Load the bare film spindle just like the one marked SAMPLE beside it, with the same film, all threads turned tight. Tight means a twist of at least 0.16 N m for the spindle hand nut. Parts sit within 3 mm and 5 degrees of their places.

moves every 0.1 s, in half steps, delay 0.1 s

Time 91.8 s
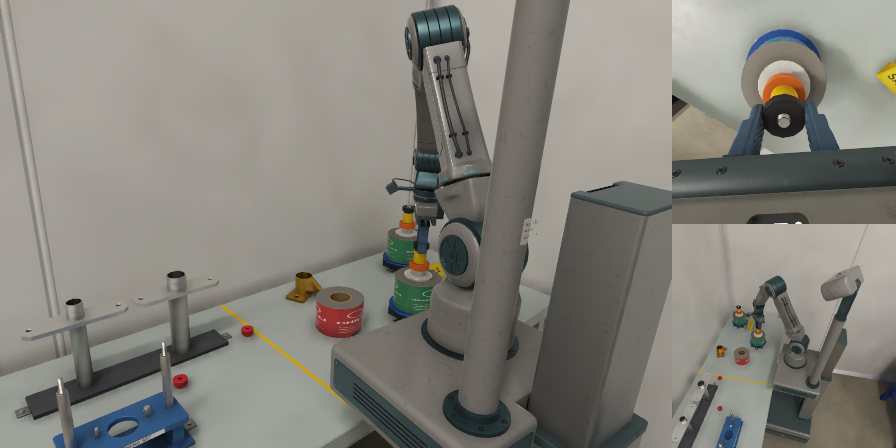C519 R553618539500600501528499596038e537494481

R496498499498606500500
R496498499498606500500
R496498499498606500500
R496498499498606500500
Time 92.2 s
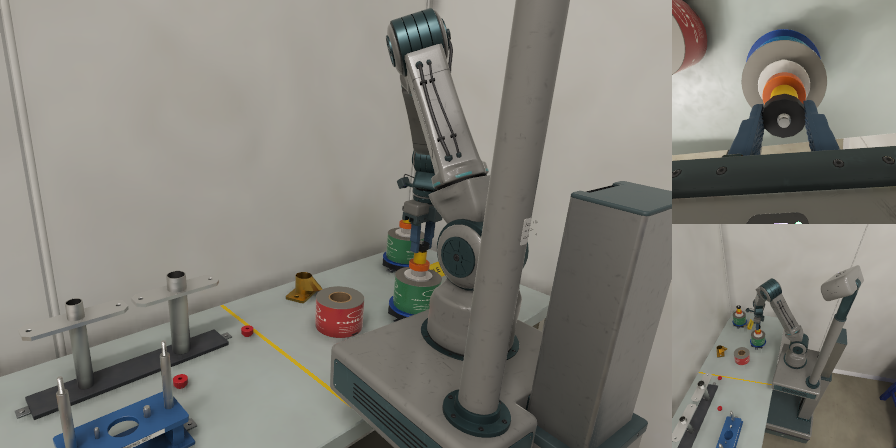C519 R553618539500600501588499548038e529497481

R496498499498606502500
R496498499498606502500
R494498499498600502500
R494498499500562502500e466518501
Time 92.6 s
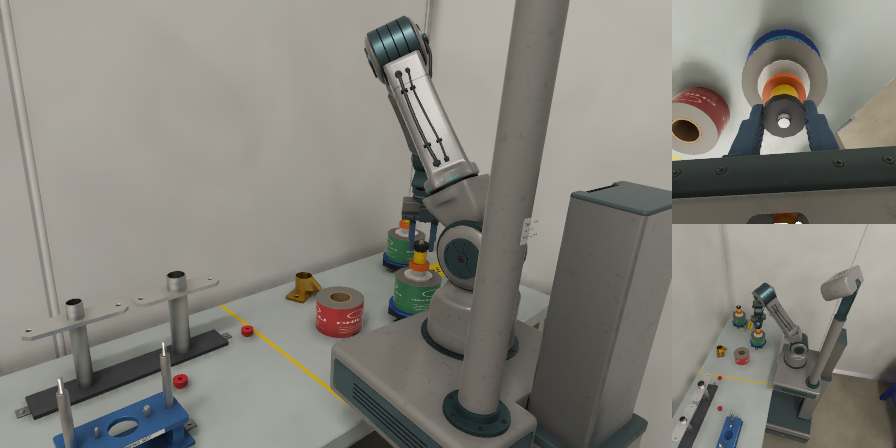C519 R553618539501600500596500473038e520501482

R494498499500522502500
hold
hold
R496498499500500502514
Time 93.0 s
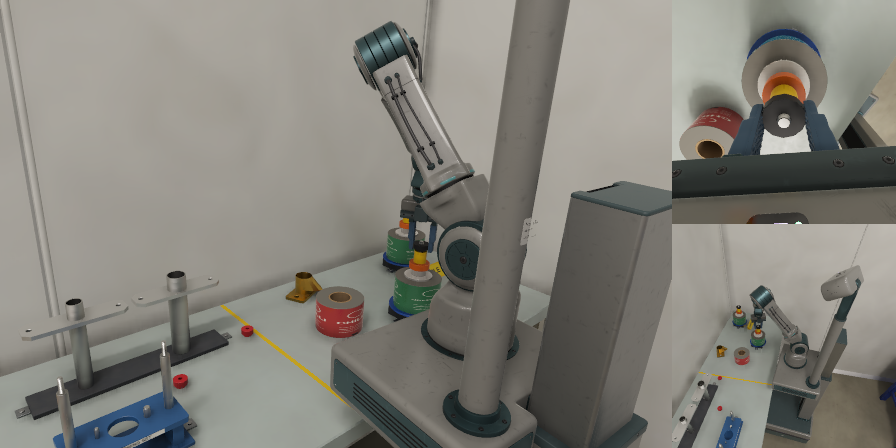C519 R553618539501600500593499463038e517502482

hold
hold
hold
R500500502500476500500
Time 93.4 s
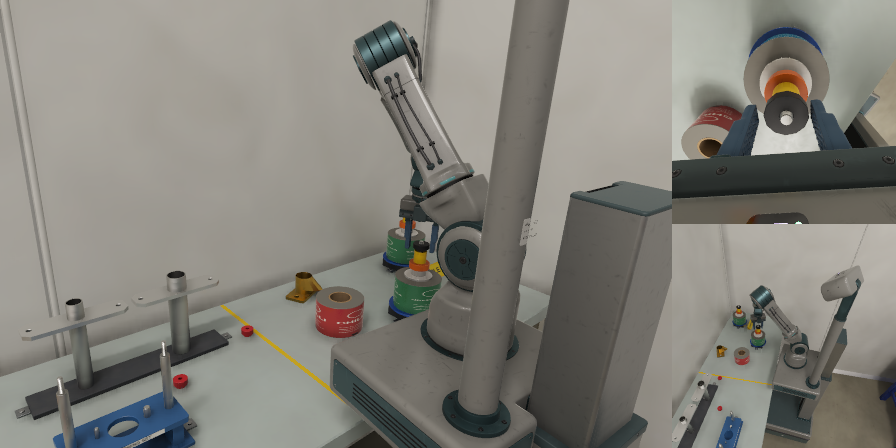C519 R552618539500600500593500463052e517502481

R500500500500434500500
R502500500500404500500
R502498500500396500500
R500498500500396500500
